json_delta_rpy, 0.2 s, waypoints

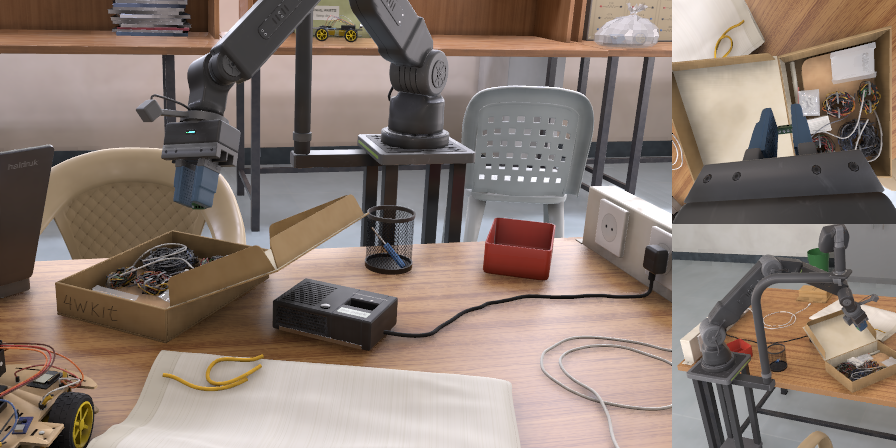R 394 -454 925, 46 -18 -87, -62 -77 -16, 20. Camera 1523 -513 1249, -93 22 -31, 22 98 3

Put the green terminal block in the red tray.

{"arm": {"position": {"x": -8.0, "y": 49.2, "z": 27.8}, "rotation": {"roll": 2.7, "pitch": -3.0, "yaw": -1.6}, "grip": 0.14}}
